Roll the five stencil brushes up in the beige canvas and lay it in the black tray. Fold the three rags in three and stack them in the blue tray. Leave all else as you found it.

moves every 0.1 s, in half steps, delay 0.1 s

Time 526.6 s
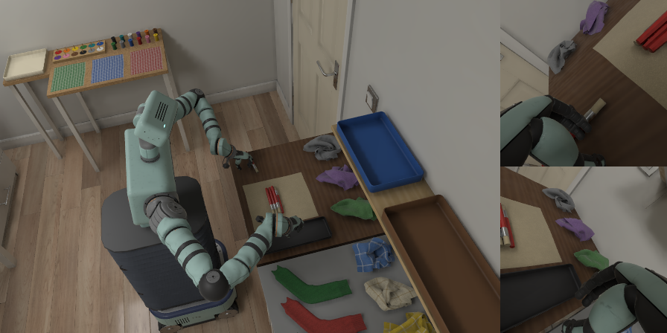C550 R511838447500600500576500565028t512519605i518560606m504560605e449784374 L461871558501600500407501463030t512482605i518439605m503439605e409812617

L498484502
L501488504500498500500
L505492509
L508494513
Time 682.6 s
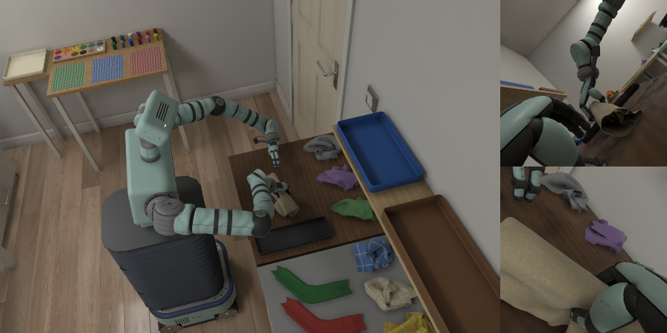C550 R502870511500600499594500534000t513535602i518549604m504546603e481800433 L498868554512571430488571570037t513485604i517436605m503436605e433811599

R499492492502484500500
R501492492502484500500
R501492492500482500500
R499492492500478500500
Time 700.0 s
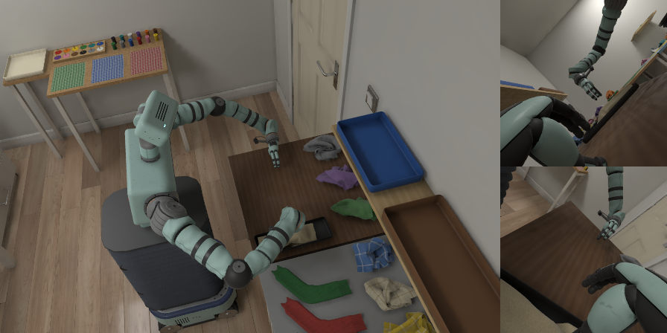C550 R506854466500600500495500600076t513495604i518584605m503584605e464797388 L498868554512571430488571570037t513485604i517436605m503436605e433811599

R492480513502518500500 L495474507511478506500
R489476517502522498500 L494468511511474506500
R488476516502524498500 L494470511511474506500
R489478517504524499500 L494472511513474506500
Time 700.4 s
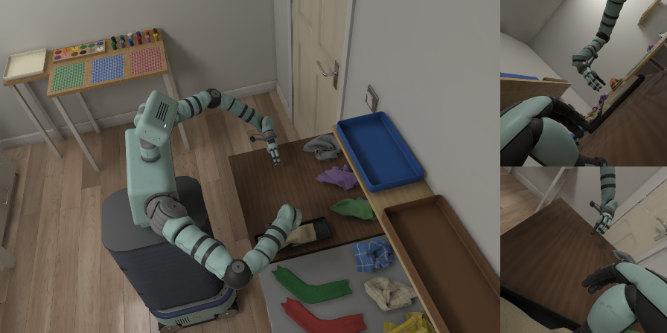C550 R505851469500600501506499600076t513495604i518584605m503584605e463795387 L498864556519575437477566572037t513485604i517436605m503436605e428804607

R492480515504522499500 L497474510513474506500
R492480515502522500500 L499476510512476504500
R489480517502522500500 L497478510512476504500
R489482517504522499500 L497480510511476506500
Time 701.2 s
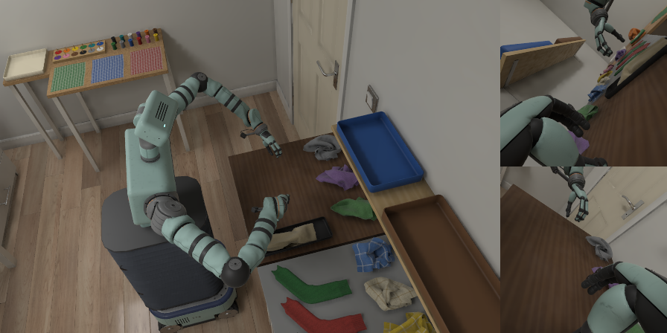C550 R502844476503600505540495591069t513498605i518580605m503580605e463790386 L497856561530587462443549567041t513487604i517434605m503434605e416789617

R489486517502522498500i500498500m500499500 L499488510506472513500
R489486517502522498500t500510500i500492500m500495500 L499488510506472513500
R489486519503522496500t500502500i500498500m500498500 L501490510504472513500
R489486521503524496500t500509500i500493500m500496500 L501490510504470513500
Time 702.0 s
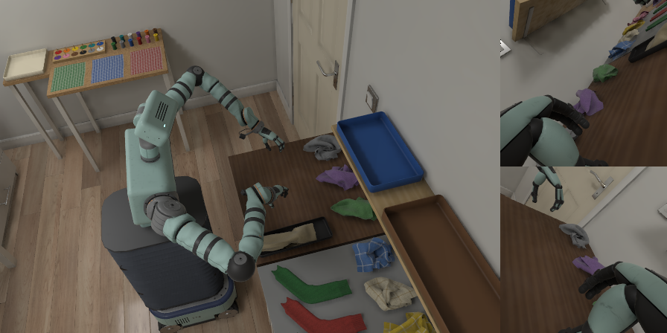C550 R498838485508599506570490570053t513506605i518572605m504573605e468792393 L498853567523596483410528534045t513489604i517432605m503432605e414781618

R489488521502522498500 L503492510506472515500
R489488521502524498500 L503492508506472513500e516494490
R489490521503524496500 L503492508506472513500
R489490521503522496500 L503494510504472513500
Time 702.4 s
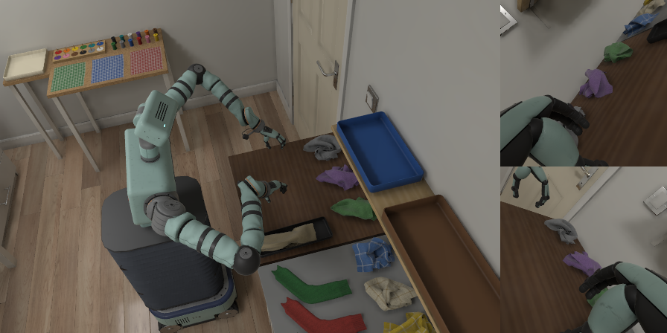C550 R496836489511599506580487559054t513506605i518573605m504573605e471793398 L499852569517598489403519517045t513489604i517432605m503432605e416779617

R489492521502522498500 L504494511504470513500
R489492521502522498500 L504494511506470513500
R489492521503522496500 L505494509506472513500
R489492521501522496500 L505496509506472513500
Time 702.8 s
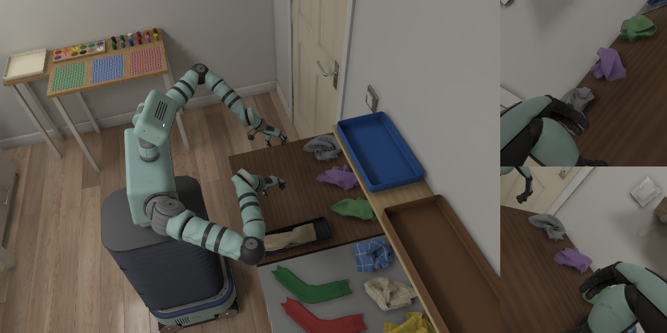C550 R494835495514599506589484542054t513506605i518573605m504573605e476794409 L500852572507600496400507493045t513489604i517432605m503432605e421776613

R489492521500520498500e519494547 L505494509504474513500
R492496511502512498500e510496530 L501496506503484508500
R495496503
R496494499500502500500
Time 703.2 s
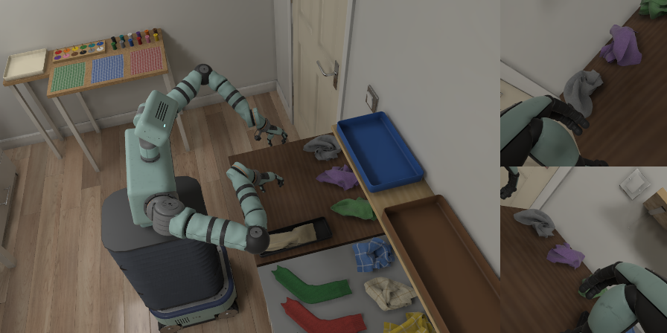C550 R493834498517598505594482531054t513506605i518573605m504573605e478793415 L501852574500600500402500478045t513489604i517432605m503432605e425775611

hold
R498498498
hold
hold
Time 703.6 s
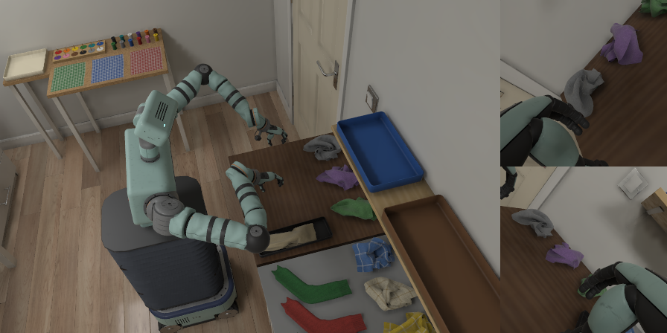C550 R493834498517598505594483530054t513506605i518573605m504573605e479793415 L501851574500600500402500478045t513489604i517432605m503432605e425775611

L500498498
R496498497
hold
R498498498
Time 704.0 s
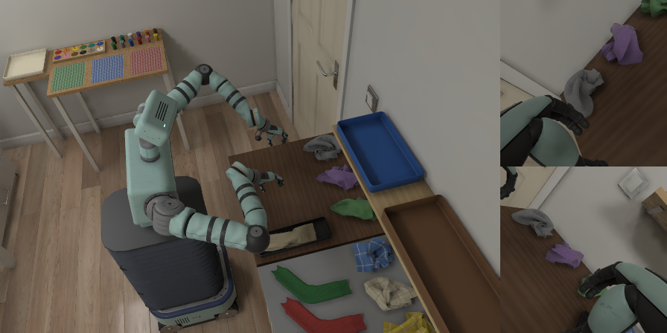C550 R493834498517598505594483530054t513506605i518573605m504573605e479793415 L501852574500600500402500478045t513489604i517432605m503432605e425775611

hold
hold
B502497500
B507489500
B514477500
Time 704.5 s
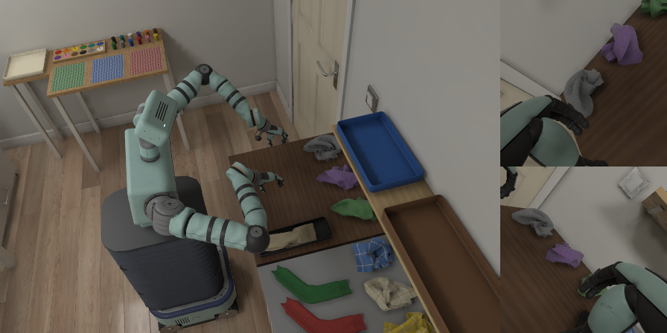C550 R493834497517598505594482530054t513506605i518573605m504573605e480793413 L502851574500600500402500478045t513489604i517432605m503432605e427775609

L505498493 B520465500
B526457500
B529452500
B530449500
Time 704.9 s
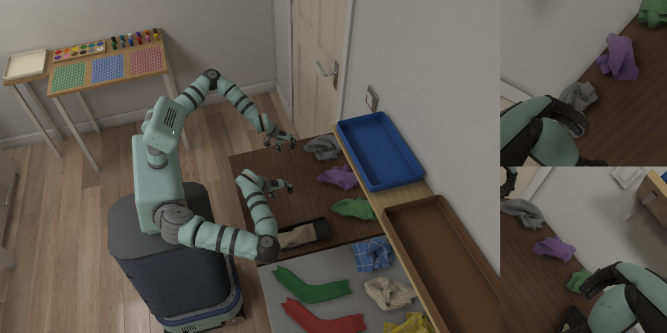C550 R504834486517598505594483530054t513506605i518573605m504573605e490793402 L513852562500600500402500478045t513489604i517432605m503432605e437776598

B529451500
B527456500
B522464500
B515474500
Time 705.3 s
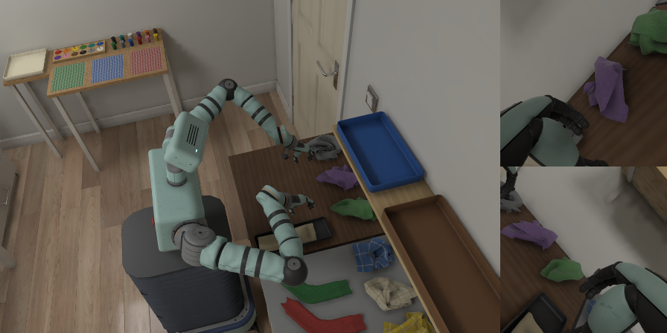C550 R524835466516598505594483530054t513506605i518573605m504573605e510793382 L532852542500600500402500478045t513489604i517432605m503432605e456775578

B508486500
hold
hold
hold
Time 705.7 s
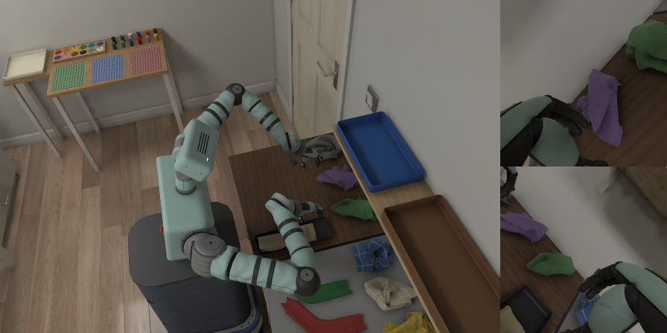C550 R528834461517598505594483530054t513506605i518573605m504573605e513793379 L536851537500600500402500478045t513489604i517432605m503432605e459775575

hold
hold
hold
hold
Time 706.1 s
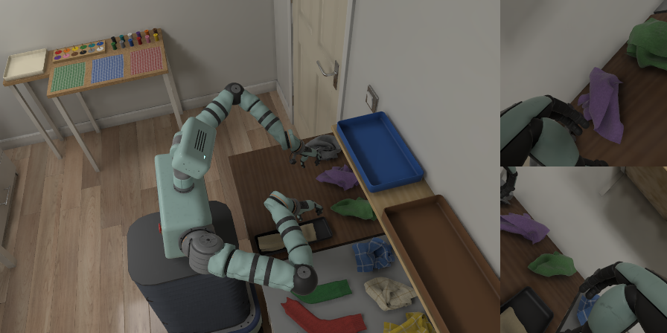C550 R528835462516599505594483530054t513506605i518573605m504573605e513793379 L536852538500600500402500478045t513489604i517432605m503432605e459775575

hold
L508512501500506498500m500501500
L520526501500510498500
L522532501500512498500
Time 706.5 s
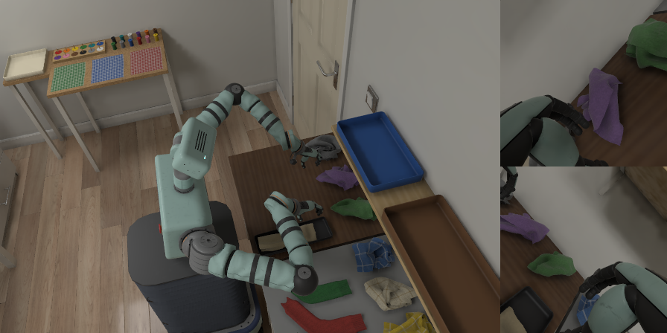C550 R527834462517598505594483530054t513506605i518573605m504573605e513793379 L537854538500600500402500481045t513489604i517432605m503432605e461778574

L520530501500512498500
L518528503500512498500
L516528500500512498500
L512528500500512498500
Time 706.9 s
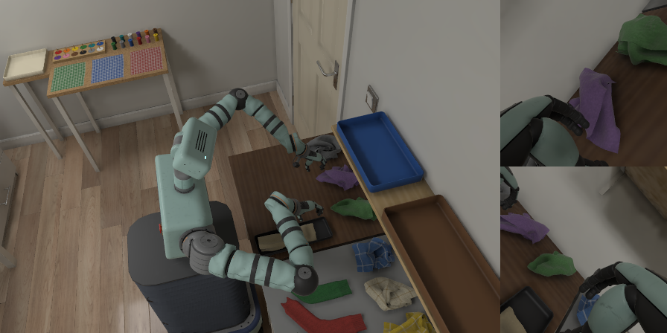C550 R528834462517598505594483530054t513506605i518573605m504573605e513793379 L542860539501600500401501489045t513489604i517432605m503432605e463782573

L510530499500512498500
L508530501
L506530499500502498500
L504526499
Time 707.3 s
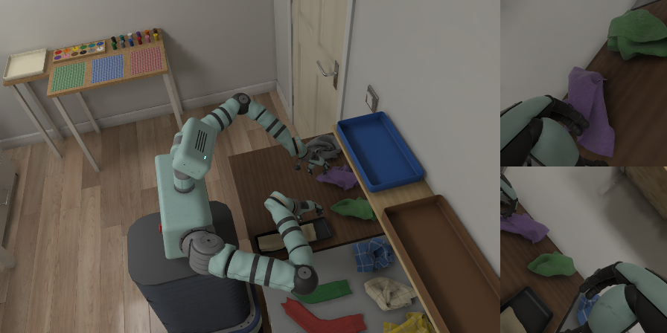C550 R527834462517598505594483530054t513506605i518573605m504573605e513793379 L545869539502600500400502497045t513489604i517432605m503432605e465788571

L502522498
L500516498
L500512500
L498508500
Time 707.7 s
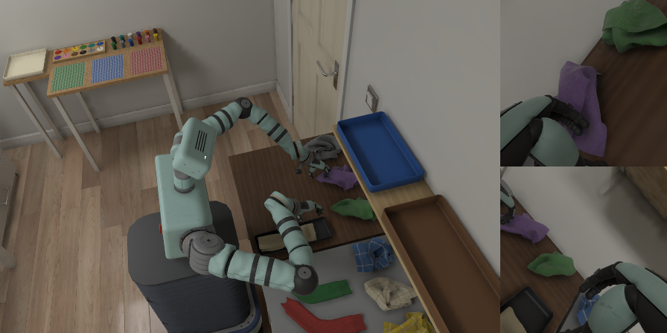C550 R527834462517598505594483530054t513506605i518573605m504573605e513793379 L546874539502600500400502497045t513489604i517432605m503432605e466792570

L498502500
hold
L498498498
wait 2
L498498500500500498500t500497500i500503500m500503500
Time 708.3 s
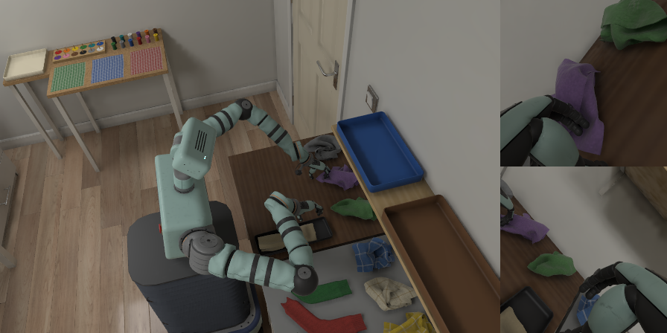C550 R527834462517598505594483530054t513506605i518573605m504573605e513793379 L546875539502600500400502497045t512489604i517432605m503432605e466792570

Lt500495500i500505500m500505500
L496498499500500498500
Lt500495500i500505500m500505500
Lt500496500i500505500m500505500
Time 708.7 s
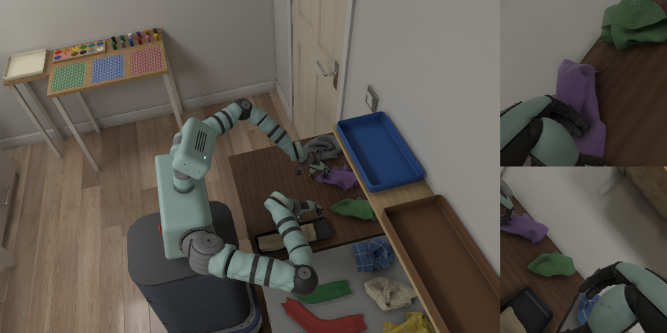C550 R527834462517598505594483530054t513506605i518573605m504573605e513793379 L546875539503600500400503497037t512486604i517437605m503438605e466793570

Lt500496500i500505500
Lt500496500i500505500m500504500
Lt500495500i500505500m500504500
Li500505500m500504500
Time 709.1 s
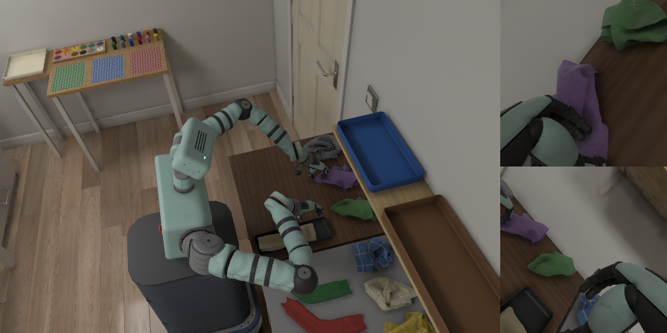C550 R527834462517598505594483530054t513506605i518573605m504573605e513793379 L546875539503600500400503497029t512484604i517443605m503443605e466793570

Lt500495500i500505500m500505500
Lt500495500i500505500m500505500
Lt500494500i500505500m500505500
Lt500494500i500505500m500505500
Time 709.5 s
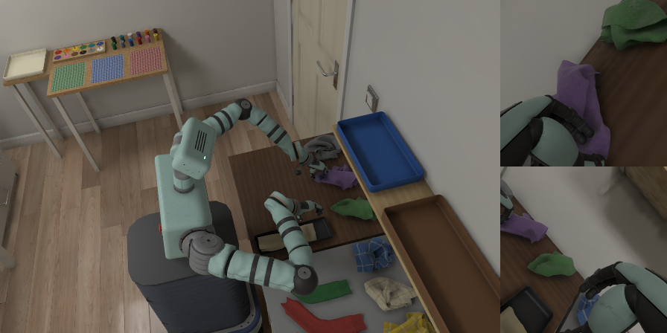C550 R527834462517598505594483530054t513506605i518573605m504573605e513793379 L546875539503600500400503497021t512481605i517448605m503448605e466793570

Lt500494500i500506500m500505500
Lt500493500i500506500m500505500
Lt501493500i500506500m500505500
Lt501493499i500506499m500505500
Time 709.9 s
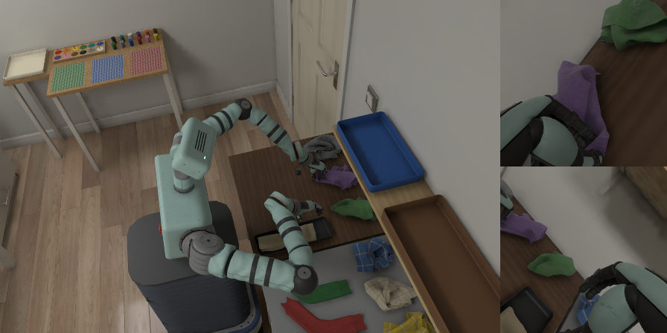C550 R527834462517598505594483530054t513506605i518573605m504573605e513793379 L546875539503600500400503497008t512475605i517455606m503454605e466793570

Lt500492499i500507498m500505500
Lm500505500
Lt500494500m500505500
Lt500497499i500501499m501501499
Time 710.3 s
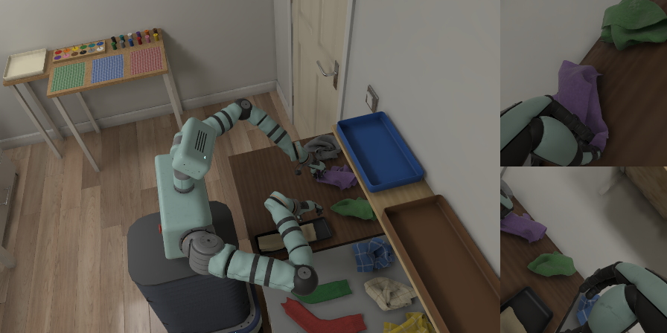C550 R527834462517598505594483530054t513506605i518573605m504573605e513793379 L546875539504600500400504497001t513472605i518458605m503458606e466793570

Lt501488496i499507497m501504497
Lt502480493i498512495m501507496
R500496500506500501500 L496492499t502476490i498515493m501509495
R500496500510498503500 L494482499500498498500m501509496
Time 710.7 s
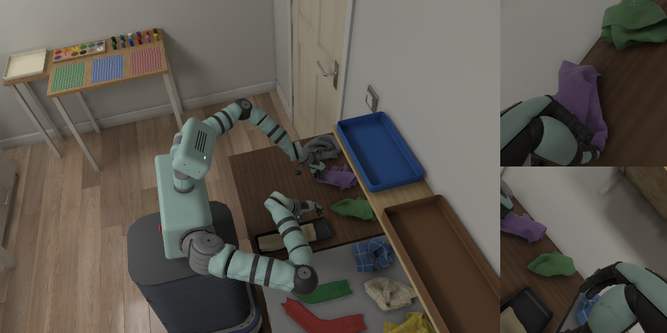C550 R528834462516598507594483530054t513506605i518573605m504573605e513793378 L546874539504600500400504497000t512471605i515459605m504460605e465793570

R500494500512496504500 L492474497e497484504
R500494502512498504500 L492468499500498498500m499508496e497480504
R500494502512498504500 L490466497e495480505
R499494504514498504500 L488466496500498498500e495480505
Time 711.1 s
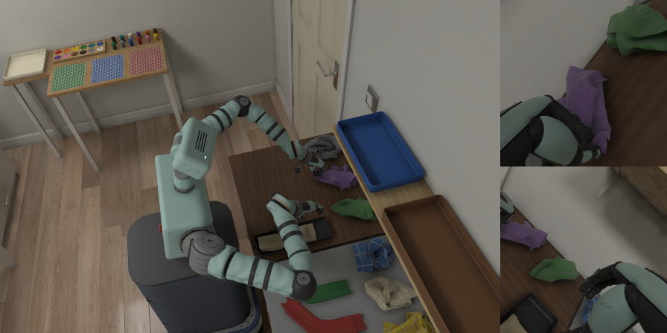C550 R528834463513598514594483530054t513506605i518573605m504573605e512794375 L544869539505600500400505495000t513471605i518459605m506459606e464790572

R501494504518498505500 L488462496e491478507
R502494502521496507500 L488456496500498500500
R502494502521496509500 L485450494500496498500
R501494504521496509500 L481446491500496498500
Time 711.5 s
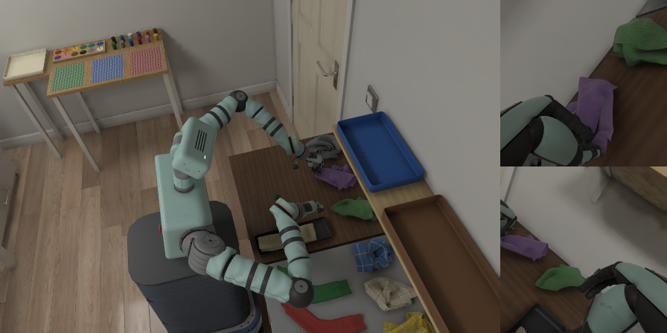C550 R528833464507595529594484530054t513506605i518573605m504573605e509797369 L542860538506600501400506493000t513471605i518459605m506459606e461783574

R501492508523496507500 L481440489500496500500
R501492508523496507500 L481438489500496500500
R503492508523496509500 L481436489500496498500
R503492508523496509500 L479434489500496498500
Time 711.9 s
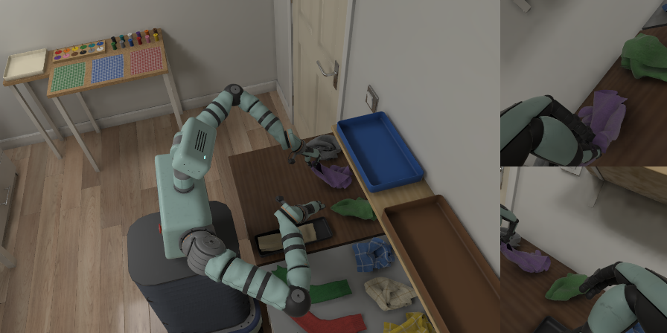C550 R529832467500589545594485530054t513506605i518573605m504573605e506801365 L538847536508600501401508490000t513471605i518459605m506459606e457776576

R501494508523496509500 L479432489500496500500e488460500
R501494508523496507500 L482430487500496500500e488456498
R501494508523498507500 L482432487
R501494508523498509500 L483434489500496498500
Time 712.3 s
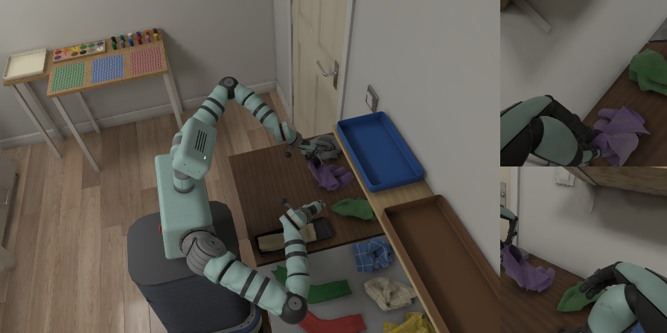C550 R529831469494581558594485531054t513506605i518573605m504573605e504804362 L535834534508600501401508487000t513471605i518459605m506459606e454769577

R501494508519496509500 L485436490
R501496508517498507500 L485436490500498498500
R499496510517498507500 L485434490500498498500
R499496508515498506500 L487434490500496498500
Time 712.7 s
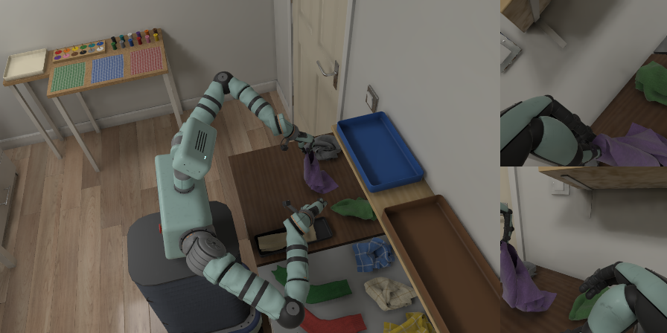C550 R530830471488571569594487530054t513506605i518573605m504573605e502808361 L532820532510599501402510485000t513471605i518459605m506459606e450762577

R501496508515498506500 L488434488500496498500
R501496508515498506500 L487434490501498496500
R501494508515498506500 L487434490501498496500
R499496508515498506500 L487434490500496498500
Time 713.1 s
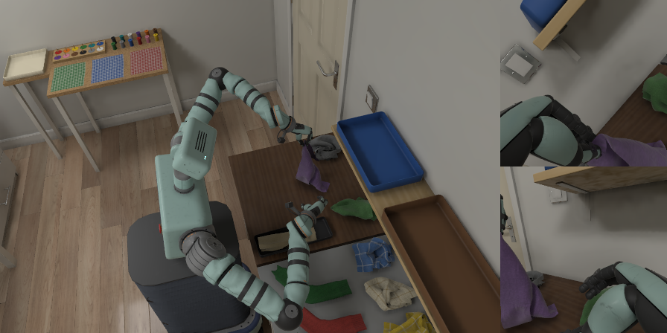C550 R530829473483562577594488531054t513506605i518573605m504573605e500811360 L529806530512599502402513483000t513471605i518459605m506459606e447756577

R499496510517500507500 L487434490500496498500
R499496510517500507500 L487432490e492470489
R501496508515498506500 L490432488502498498500
R499498508515498506500 L490432488503496496500
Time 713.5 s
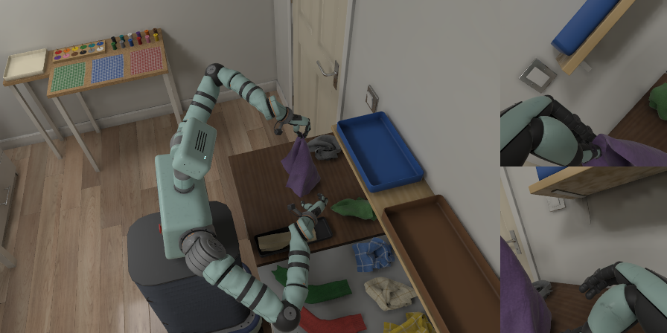C550 R531828476479550584595489530054t513506605i518573605m504573605e498817361 L527790527514599503403514481000t513471605i518459605m506459606e444749574

R499498508515498506500 L489430490
R499496508515498506500 L489430490500498498500
R499496510515498508500 L492430489501498496500
R499498510515498506500 L492434489501496496500
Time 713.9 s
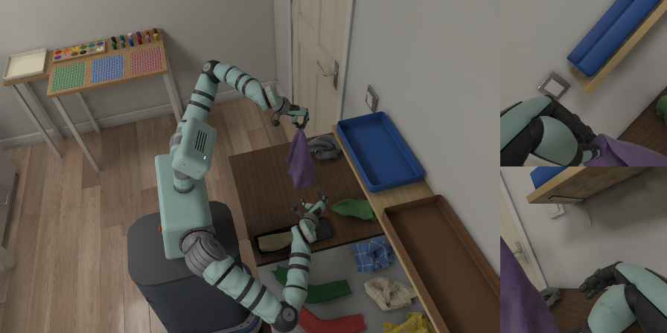C550 R531828478476540588595490531054t513506605i518573605m504573605e497820362 L525777526516599504404516479000t513471605i518459605m506459606e443745573

R499498504510500503500 L493458493
hold
L498496500
hold
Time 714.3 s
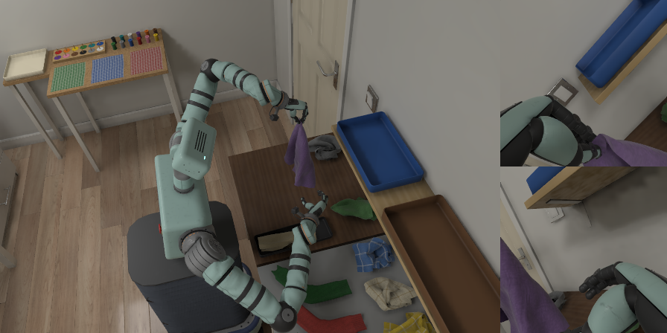C550 R531828479474534590595491530054t513506605i518573605m504573605e496823363 L524770524517598504404518478000t513471605i518459605m506459606e442741571

hold
hold
R496496501
hold
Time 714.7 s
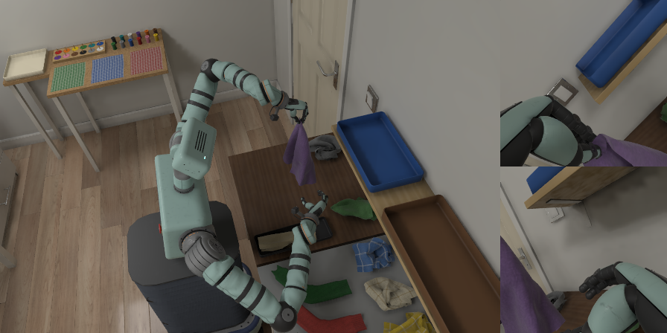C550 R531828479474534590595491530054t513506605i518573605m504573605e496823363 L525770524517598504404518478000t513471605i518459605m506459606e442741571

hold
hold
hold
hold
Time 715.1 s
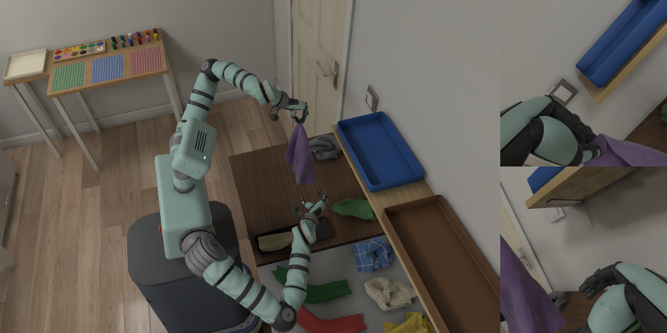C550 R531828479474534590595491530054t513506605i518573605m504573605e496823363 L525770524517598504404518478000t513471605i518459605m506459606e442741571

hold
hold
hold
hold
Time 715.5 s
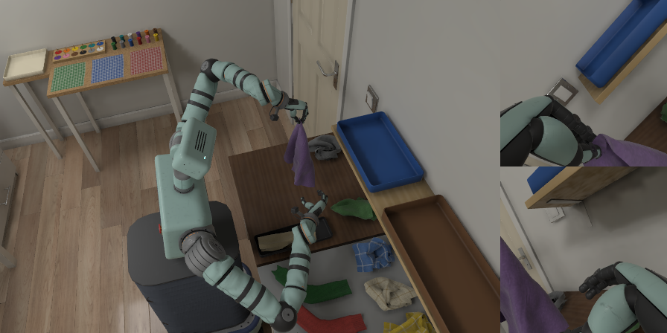C550 R531828479474534590595491530054t513506605i518573605m504573605e496823363 L525770524517598504404518478000t513471605i518459605m506459606e442741571

hold
hold
hold
hold
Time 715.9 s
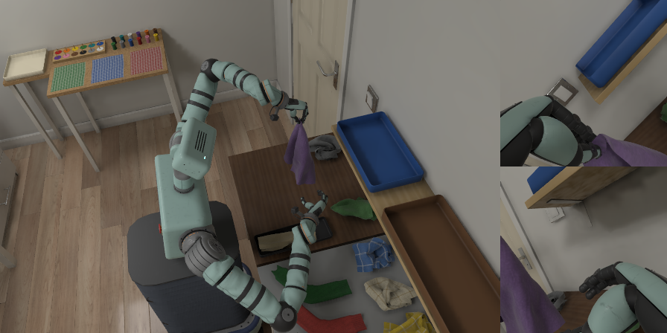C550 R531828479474534590595491530054t513506605i518573605m504573605e496823363 L525770524517598504404518478000t513471605i518459605m506459606e442741571

hold
hold
hold
hold
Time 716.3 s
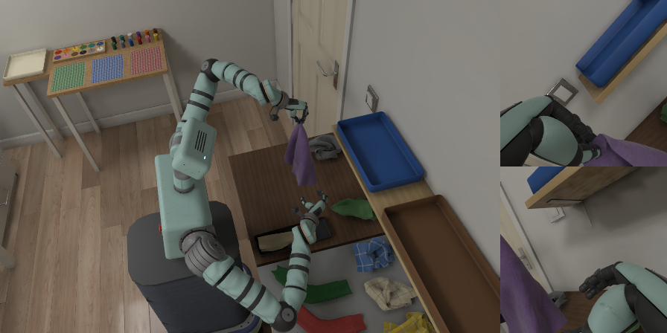C550 R531828479474534590595491530054t513506605i518573605m504573605e496823363 L525770524517598504404518478000t513471605i518459605m506459606e442741571

hold
hold
hold
hold
